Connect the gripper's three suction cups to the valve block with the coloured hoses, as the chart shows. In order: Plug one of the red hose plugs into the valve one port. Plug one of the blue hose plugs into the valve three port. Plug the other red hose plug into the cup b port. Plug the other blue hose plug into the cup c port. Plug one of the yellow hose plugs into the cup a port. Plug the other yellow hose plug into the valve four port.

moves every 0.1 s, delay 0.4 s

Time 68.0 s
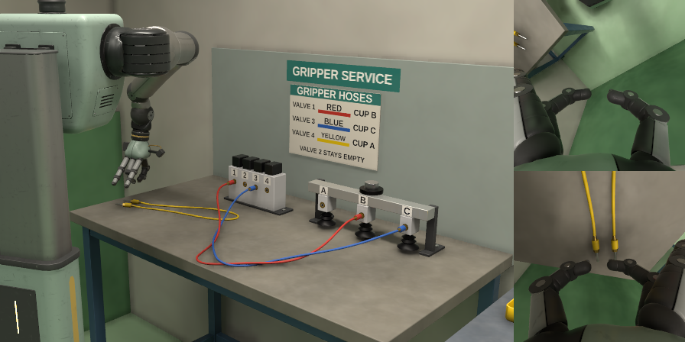C515 R401640756488599493468489406021t500479629i523603629m500518631r477603629e448526711 L310601747511599507401512490021t500520629i523399630m500481631r477397629e246523697

R504516497e499519499
R506526496e498527499
R507532495e496530498
R506531496e494529497
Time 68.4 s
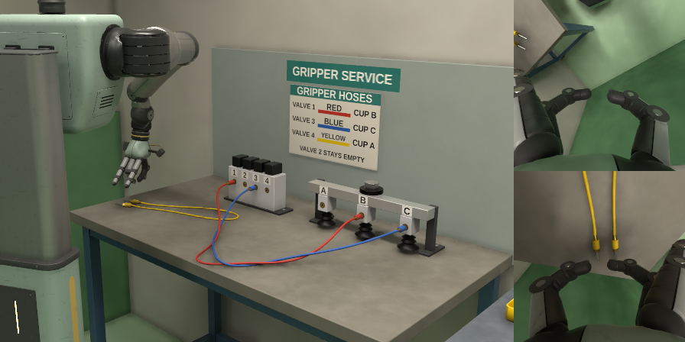C515 R401640757488599493468489406021t500479629i523602630m500519631r477602630e448526711 L309601747511599507401512489021t500520629i523399630m500481631r477397629e246524697

R503525497e493525497
R501517498t500504500i500501499m500496500r500501499
R500510499t500506500m500495500
R501504499m500495500
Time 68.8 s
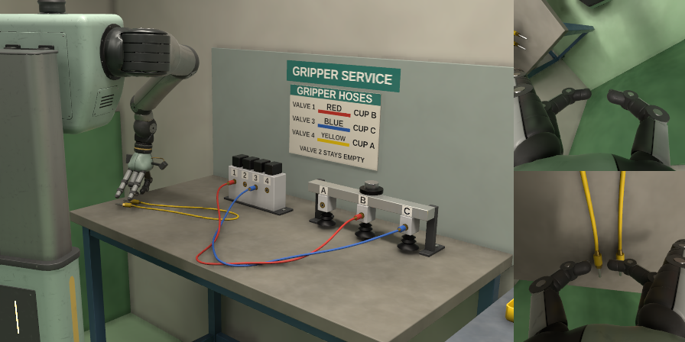C515 R404652756488599492468489406021t500479629i523602630m500519631r477602630e448536710 L310601747511599507401512489021t500520629i523399630m500481631r477397629e246523697

R500503497m500495500
Rt500502501m500495500
Rm500495500
Rt500502501m500495500
